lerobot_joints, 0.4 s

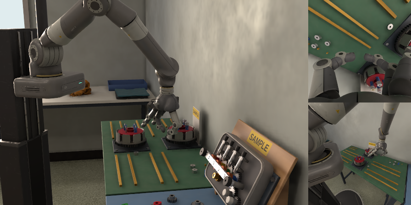R joints 22 53 40 106 -63 48 -112, 578 95 120, -1 0 -100, -85 53 1, 22, tips 0 -24 158, 30 125 157, 0 22 160, -30 125 157. Torso joints 930. Base. Camera 1012 -1365 594, -31 93 -22, 95 32 -1
{"j1.pos": 21.5, "j2.pos": 52.7, "j3.pos": 40.3, "j4.pos": 106.0, "j5.pos": -63.0, "j6.pos": 48.3, "j7.pos": -112.4, "grip.pos": 15, "thumb_x.pos": 0.0, "thumb_y.pos": -23.7, "thumb_z.pos": 157.9, "index_x.pos": 30.3, "index_y.pos": 124.8, "index_z.pos": 156.9, "middle_x.pos": 0.0, "middle_y.pos": 21.8, "middle_z.pos": 159.9, "ring_x.pos": -30.3, "ring_y.pos": 124.6, "ring_z.pos": 156.8, "t1.pos": 929.5, "forward.pos": 0.0, "left.pos": 0.0, "turn_left.pos": 0.0}

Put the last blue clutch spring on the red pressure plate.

{"j1.pos": 22.5, "j2.pos": 61.0, "j3.pos": 37.9, "j4.pos": 90.0, "j5.pos": -62.1, "j6.pos": 53.7, "j7.pos": -121.8, "grip.pos": 15, "thumb_x.pos": 0.0, "thumb_y.pos": -23.8, "thumb_z.pos": 157.8, "index_x.pos": 30.3, "index_y.pos": 124.3, "index_z.pos": 156.7, "middle_x.pos": 0.0, "middle_y.pos": 21.9, "middle_z.pos": 159.8, "ring_x.pos": -30.3, "ring_y.pos": 124.5, "ring_z.pos": 156.9, "t1.pos": 930.0, "forward.pos": 0.0, "left.pos": 0.0, "turn_left.pos": 0.0}
